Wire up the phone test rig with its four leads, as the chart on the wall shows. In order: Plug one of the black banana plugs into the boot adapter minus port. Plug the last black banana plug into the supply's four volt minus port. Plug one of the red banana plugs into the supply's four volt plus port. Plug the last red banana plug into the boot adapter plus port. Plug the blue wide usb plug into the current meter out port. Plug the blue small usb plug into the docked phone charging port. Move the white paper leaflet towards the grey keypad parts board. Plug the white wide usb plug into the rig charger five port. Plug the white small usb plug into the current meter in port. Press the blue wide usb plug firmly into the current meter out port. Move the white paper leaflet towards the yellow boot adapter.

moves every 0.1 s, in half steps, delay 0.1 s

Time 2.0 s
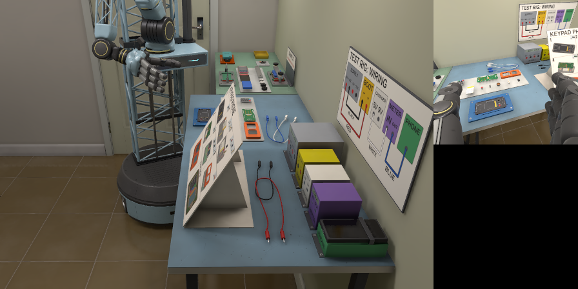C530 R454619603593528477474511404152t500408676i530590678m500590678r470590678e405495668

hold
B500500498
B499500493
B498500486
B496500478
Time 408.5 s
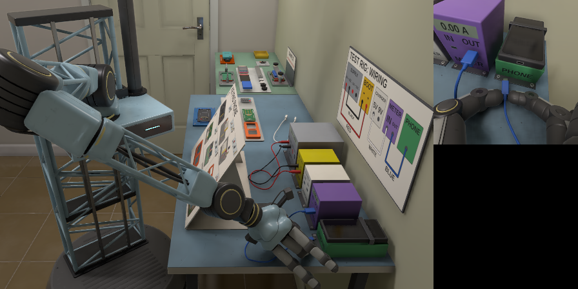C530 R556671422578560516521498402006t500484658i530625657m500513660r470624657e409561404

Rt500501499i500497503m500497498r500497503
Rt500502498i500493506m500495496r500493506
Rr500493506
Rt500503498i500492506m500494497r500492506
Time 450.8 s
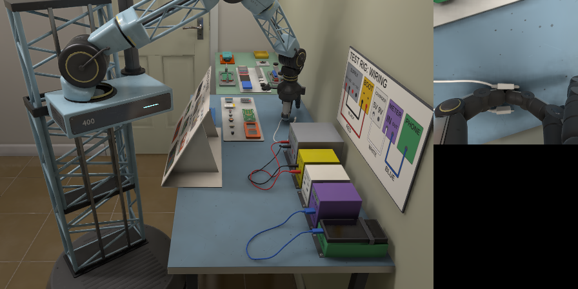C530 R579671609504599510534489594000t500488658i530615665m500508660r470611668e511525544

R481488506t500492500i500505496m500510500r500509493
R492472503500506502500t500487501i500509492m500515500r500512490
R498460500502516502500t500488501i500505496m500514501r500511491
R498466498502536502500t500492500i500505496
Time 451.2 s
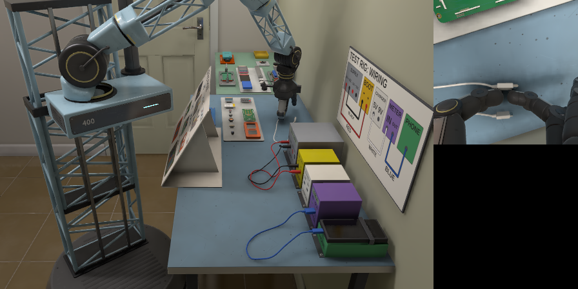C530 R576670610504599510534489593005t500484657i530618663m500512660r470615665e509522545

R492482497503554504500t500497500i500505496m500503500
R488490501505568507500i500503497
R488494497505572507500
R490490499505574505500
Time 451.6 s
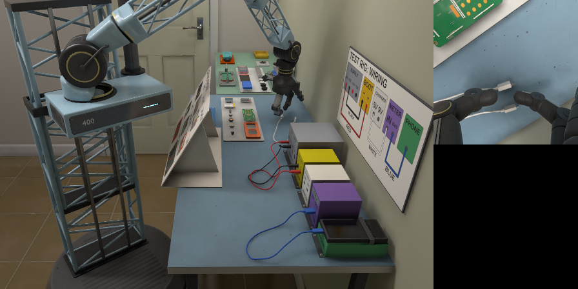C530 R574664610505599511564489576025t500475658i530624658m500523660r470625657e505517548

R486492498505574505500
R488492499505574507500
R488492499505574507500
R488494499505572507500
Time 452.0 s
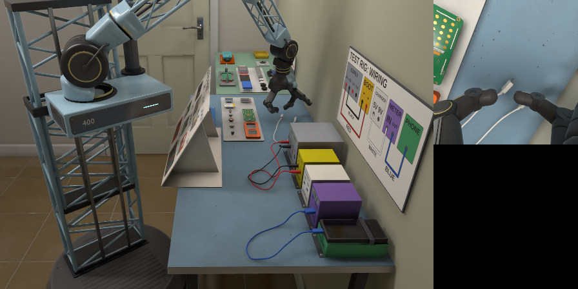C530 R573663609507599511591489539025t500475658i530625657m500523660r470625657e500512554

R488492501505570505500
R490494499505558505500
R492496499505542505500
R496498500502522502500
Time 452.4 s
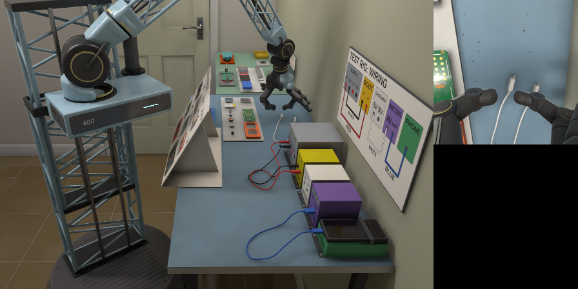C530 R570661609508599512599493485025t500475658i530625657m500523660r470625657e496509560

hold
hold
hold
hold
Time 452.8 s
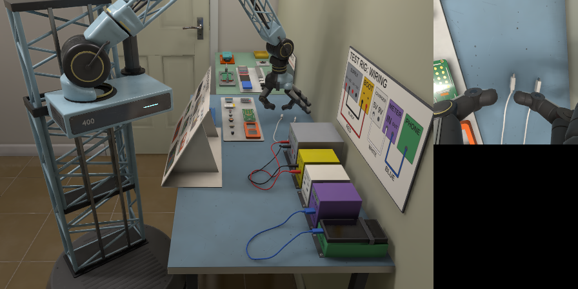C530 R570661609509599512597495475025t500475658i530625657m500523660r470625657e495508561

R506516497
R513532494500500498500
R515542492
R509536495
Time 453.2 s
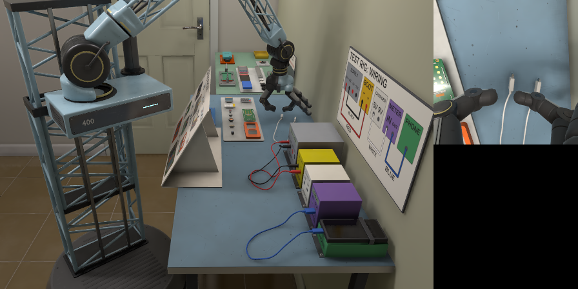C530 R571664609509599512597494476025t500475658i530625657m500523660r470625657e496510561

R502528498
R494524499
R488514503
R481504504
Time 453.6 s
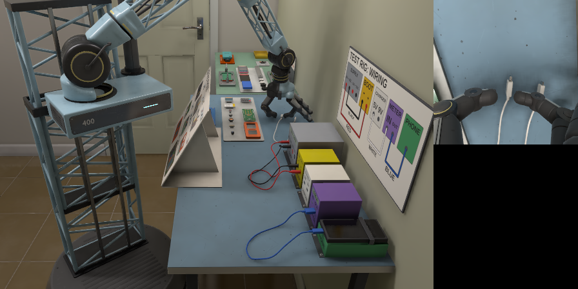C530 R572671608509599512597494476025t500475658i530625657m500523660r470625657e499515562

R479500506
R479502506
R481504504
R484504502
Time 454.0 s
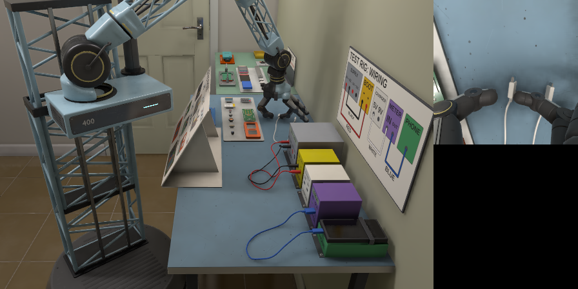C530 R568671609509599512597494476025t500475658i530625657m500523660r470625657e498513563

R490502501
Rm500501500
hold
hold
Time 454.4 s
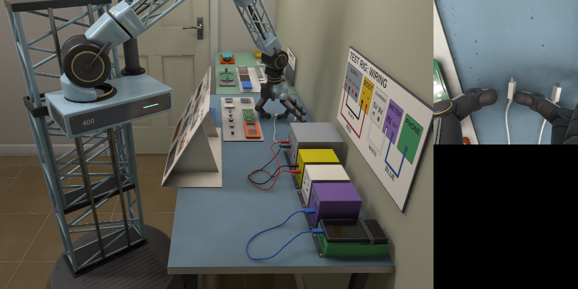C530 R566672609509599512597494476026t500475658i530625657m500523660r470625657e497513564

hold
hold
Rm500499500
R498492500
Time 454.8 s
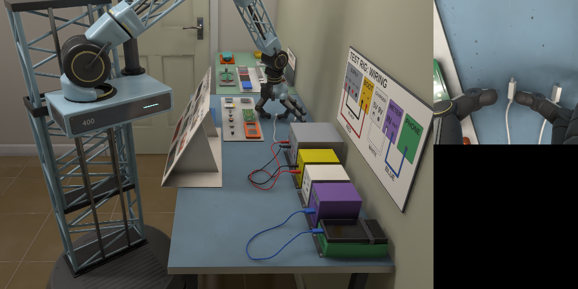C530 R566672609509599512597494476026t500475658i530625657m500524660r470625657e497513564

R498480500
R492472503498500498500t500504500m500497500
R481474506497500496500t500505500m500495500
R473482511497500494500m500495500
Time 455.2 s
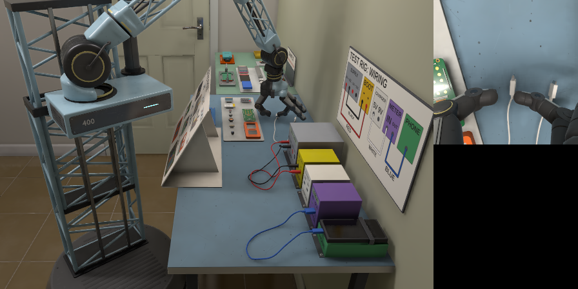C530 R565668610510599511597493476023t500476658i530625657m500522660r470625657e495511564

R471490511497500494500t500500499i500499501m500498499r500499501
R475496509497500496500t500502499i500493506m500496498r500494505
R487498505t500501500i500501500m500499500r500500499
Rt500499500i500501500m500498500r500501499
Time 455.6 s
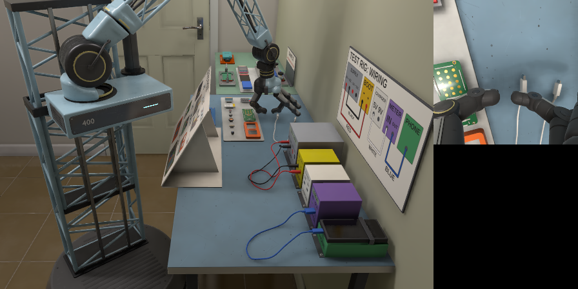C530 R560666612514599509596488476016t500479657i530622660m500518659r470622659e490506569

Rt500502499i500497503m500496499r500497503
Rt500500499i500501499m500500501r500502499
R500502500t500501500i500501499m500500501
R509512493500492498500m500500501
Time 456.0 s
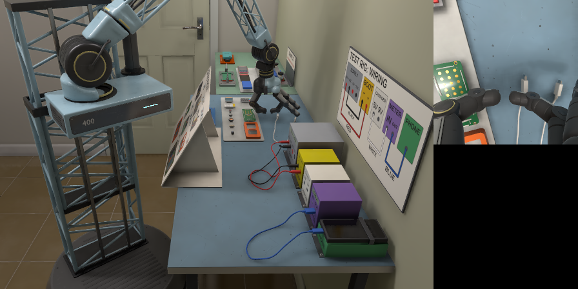C530 R560667612514599509596489476013t500480657i530621660m500515659r470622660e489506570

R518522488500486498500t500502499i500501499m500496498r500499500
R524522489500486500500t500500501i500503497m500499500r500501499
R525512493t500502501m500501501
R525506495t500501501i500505496
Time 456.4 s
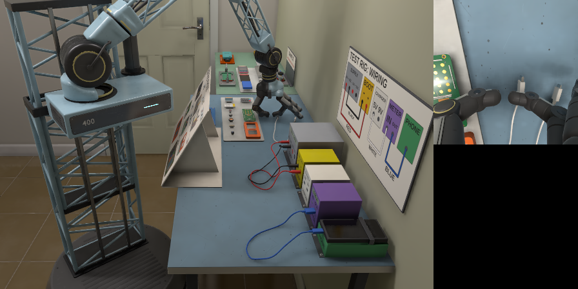C530 R563670610514599510598488483010t500480657i530621660m500514659r470623659e493509567

R525508495m500505503
R523514495m500505504
R521506496i500501499m500502501
R514504498
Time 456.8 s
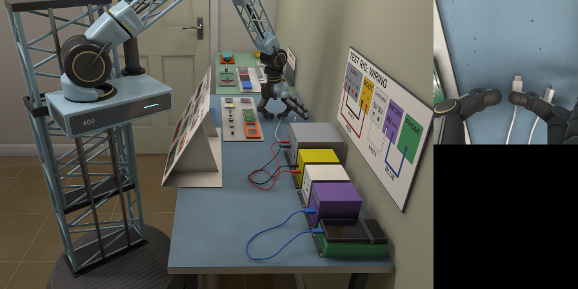C530 R568671609514599510598488484010t500481658i530625657m500514658r470625657e496512566

R514504498
R514504498m500504503
R514502498m500506504
R514502498m500506505
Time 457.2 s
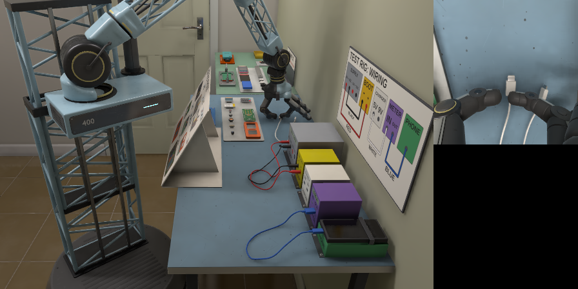C530 R571671609514599510598488484009t500481658i530625657m500513657r470625657e497514565

R514502498m500507505
R512502497
R512504499m500507506
R508504499m500506505
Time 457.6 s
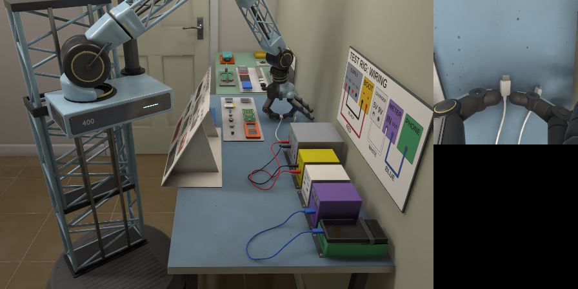C530 R574671608514599510598488484011t500481658i530625657m500515659r470625657e498515564

Rm500496499
Rm500491497
Rm500491497
Rt500501499m500497497
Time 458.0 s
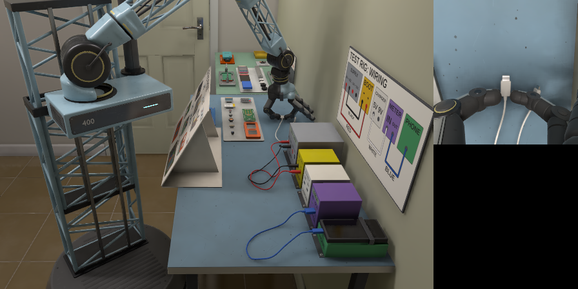C530 R575672608514599510598488484012t500481658i530623658m500516662r470625657e499515564

Rt500504498i500499501m500495496r500497502
Rt500506497i500494505m500492495r500493506
Rt500506497i500492506r500493506
Rt500504498i500492506m500495498r500492506
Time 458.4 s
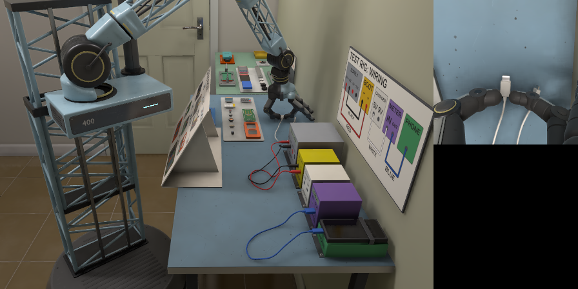C530 R575672608514599510598488484011t500481658i530622660m500515660r470622659e499515564

Rt500503499i500492506r500492506
Ri500492505r500492506
Rt500504498i500492505m500494497r500492505
Ri500493504m500493497r500492505
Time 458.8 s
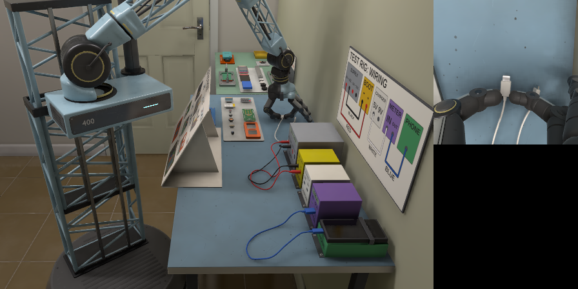C530 R575671608514599510598488484010t500482657i530610668m500515660r470612667e499515564

Rt500505498i500492505m500492497r500493504
Ri500492505m500492496r500492504
Rt500505497i500492504r500492504
Rr500493504
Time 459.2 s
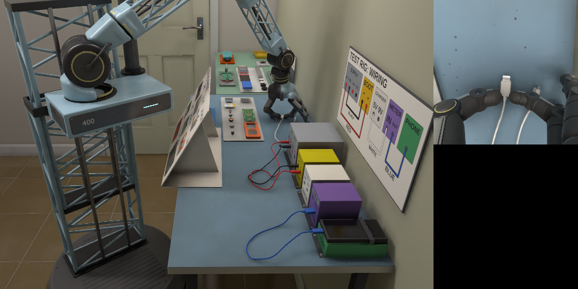C530 R575671608514599510598488484010t500482657i530601674m500515660r470602673e499515564

Rt500506497m500491496r500495503
R500496500t500507497i500498501m500489495r500496502
R498492500i500498501
R498488500t500507496
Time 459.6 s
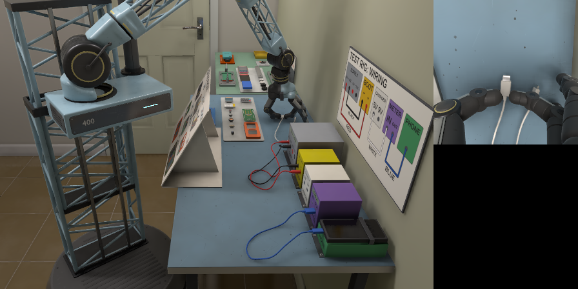C530 R575671608514599510598488484010t500482658i530596676m500515661r470598675e499515564

R498484500r500498501
R498474498500502498500
R498464496
R497450492502504496500
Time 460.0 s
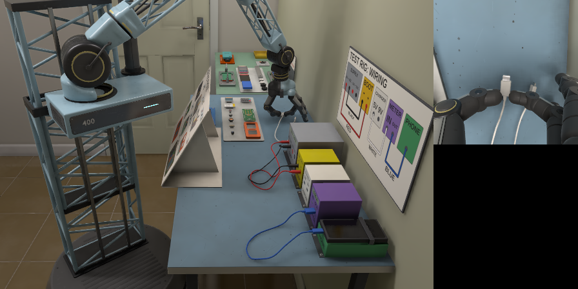C530 R575667608515598510598487483010t500482658i530595676m500515661r470595676e497513564

R497436488503506494500
R496424483505510493500
R494416481505512493500
R495404475505514491500
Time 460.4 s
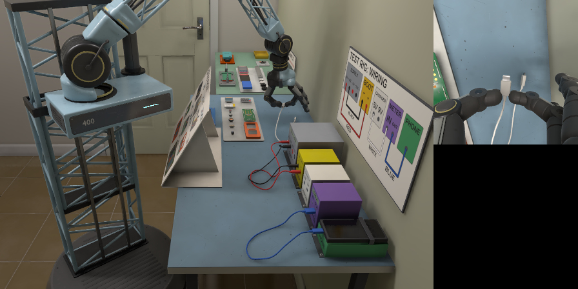C530 R574654605519597511596484477010t500482658i530595676m500515661r470595676e491504561

R495392473505514489500
R493384473508514487500
R493384473510514487500
R493386471509516489500
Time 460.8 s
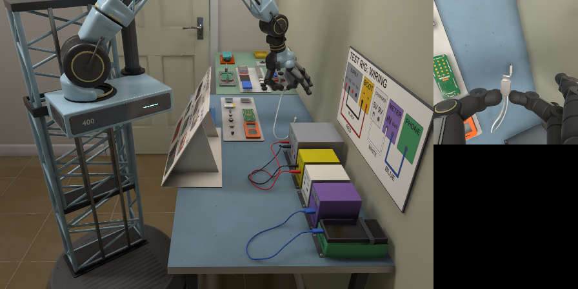C530 R573632600529595514592477467010t500482658i530595676m500515661r470595676e478489556

R493386471509516489500
R493384473510516487500
R493384473510514487500
R493384473509514489500
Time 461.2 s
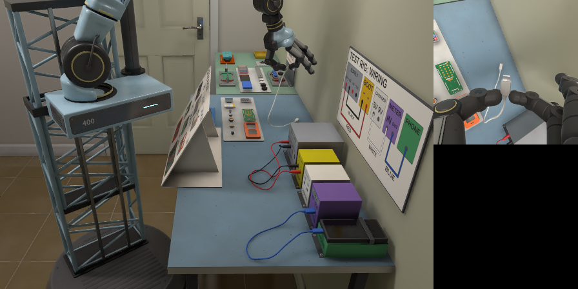C530 R572609595539591517585472456010t500482658i530595676m500515661r470595676e463476548

R493384471509514489500
R495384471511514489500
R493384471512514487500
R494386469511516489500t500508495i500499500m500490496
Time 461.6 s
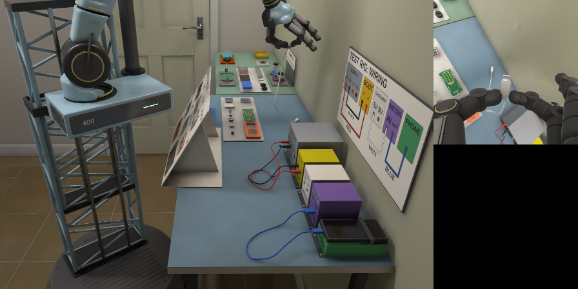C530 R571586589548586519578469445010t500482658i530595676m500515661r470595676e447467541

R490386467511516489500
R488388462513516490500
R487392456513518492500
R482398447513522494500
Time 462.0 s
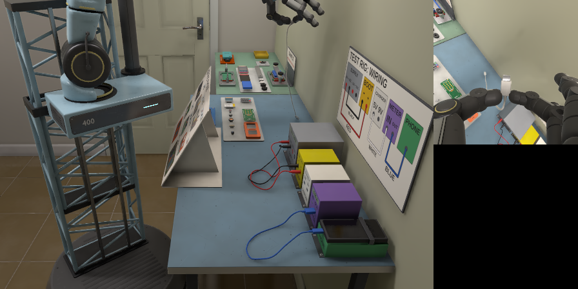C530 R570565583555581520570468436010t500482658i530594676m500515661r470595676e431461534

R479406441513524494500
R474414430513528495500
R469422420512530497500
R466436413512532499500
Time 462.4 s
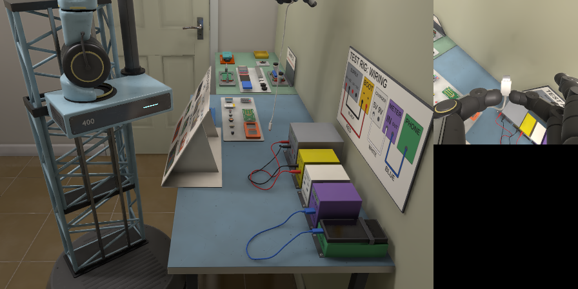C530 R565544569563576517554473421010t500482658i530594676m500515661r470595676e416458528

R463446407510534499500
R460458400510536501500
R456468398510538501500
R454478394510540503500
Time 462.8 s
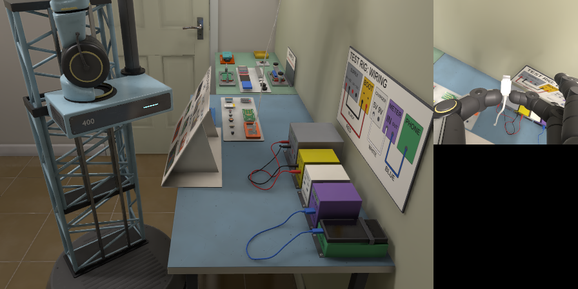C530 R557534550566575508534480408010t500482658i530594676m500515661r470595676e402457522

R455482392508540501500e444502481
R453488390508540501500
R453492392508540499500
R453496392508540499500
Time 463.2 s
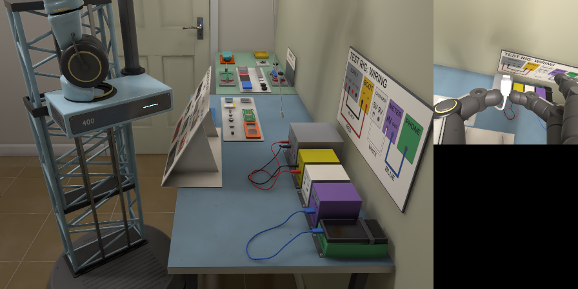C530 R548530528566575495507487401010t500482658i530594676m500515661r470595676e390458518

R453496392508540499500
R453496390506538499500
R453498390506536499500e461506503
R453502392506532499500e468506502
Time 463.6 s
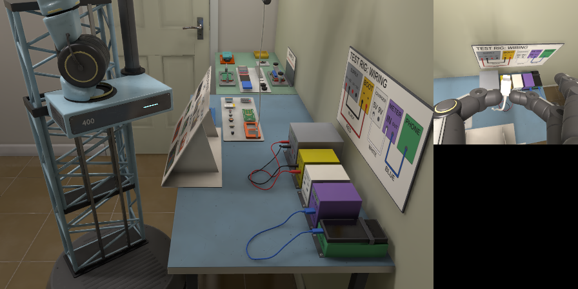C530 R539529509565574484484493402010t500482658i530594676m500515661r470595676e380459519

R455506392506530501500e473506503
R453510390506526503500
R455512392506524503500
R455514390505522505500
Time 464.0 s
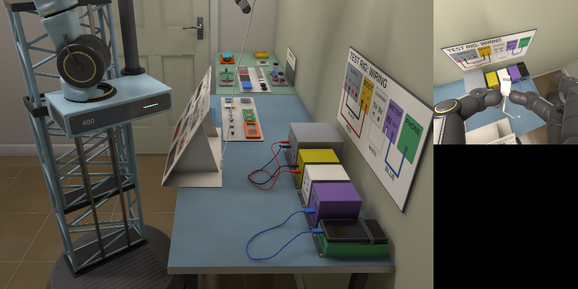C530 R530530487561575475464498407010t500482658i530594676m500515661r470595676e374460519

R455518392503518508500
R454520394503516510500
R454524394505514513500
R456532398504512515500
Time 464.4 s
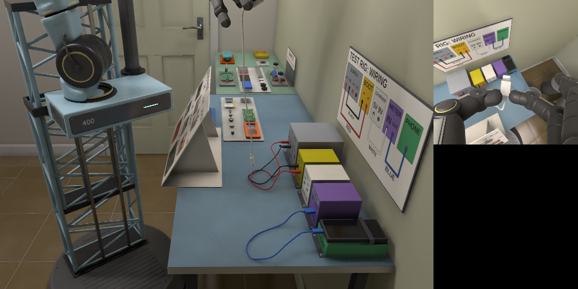C530 R519534462553579470451499413010t500482658i530594676m500515661r470595676e373460520

R459542408504508517500e534492488
R468552436502504516500
R478556465502500516500
R485564490504496517500
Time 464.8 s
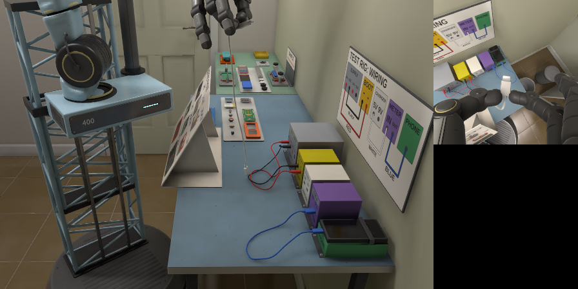C530 R511543446543585470448496415010t500482658i530594676m500515661r470595676e379459518

R491570505504492517500
R501580524504488515500
R515586546503484512500
R525588557503482512500
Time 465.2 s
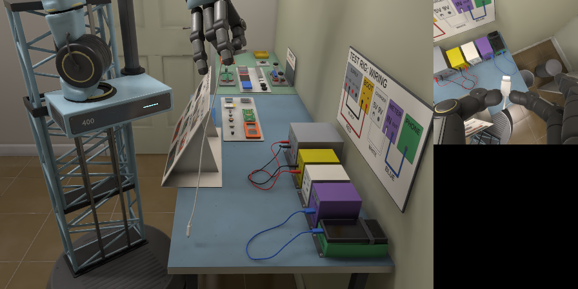C530 R510558448535590475454494412010t500482658i530594676m500515661r470595676e387458517

R530586552503482510500
R532584536503482508500
R535586524503484504500
R539588511503484504500
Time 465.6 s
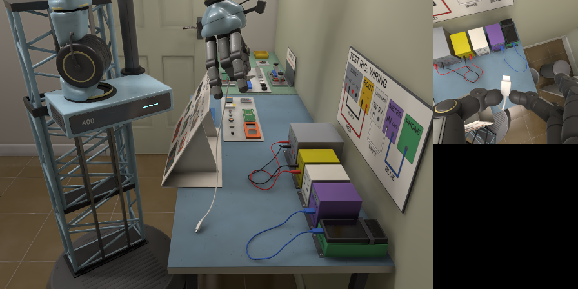C530 R516576457532593481466492406010t500482658i530594676m500515661r470595676e400457517

R540586499502486504500
R542584487502488504500
R542584483502488502500
R543584479502488502500
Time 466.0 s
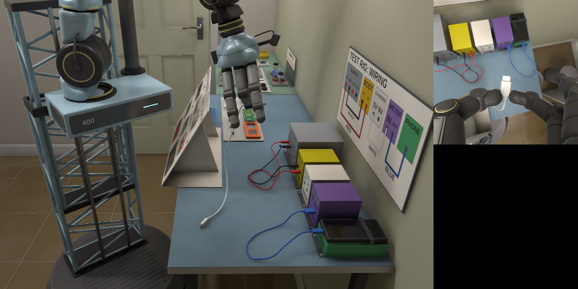C530 R524593457530594485475493403010t500482658i530594676m500515661r470595676e421459517

R543582479502488502500e605530484
R543582477500490500500
R543582477500490500500
R541584477500490502500
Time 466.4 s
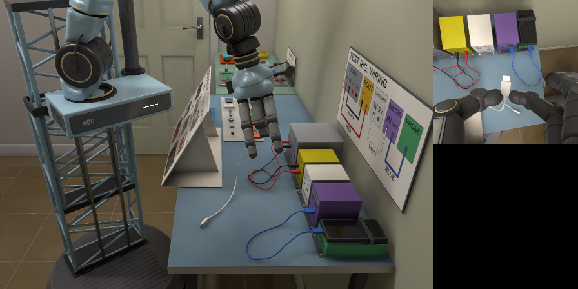C530 R533611453529595488483493402010t500482658i530594676m500515661r470595676e443465514

R543582477502488502500t500508494m500491496
R543582479502488500500
R543580477502488500500
R539576479500490500500
